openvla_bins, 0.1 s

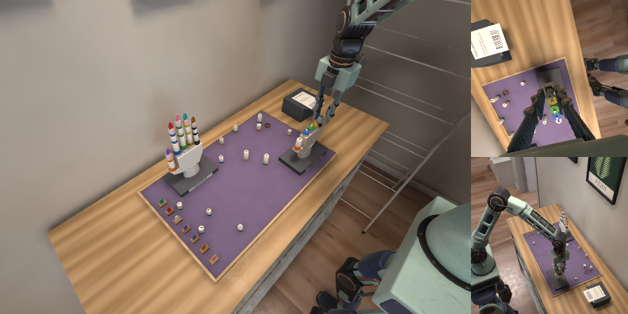R 281 -134 762, 0 65 76, 67 56 -49, 25. Base. Camera 658, 0 -66 -75

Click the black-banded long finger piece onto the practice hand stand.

128 128 128 128 128 128 52 128 128 128
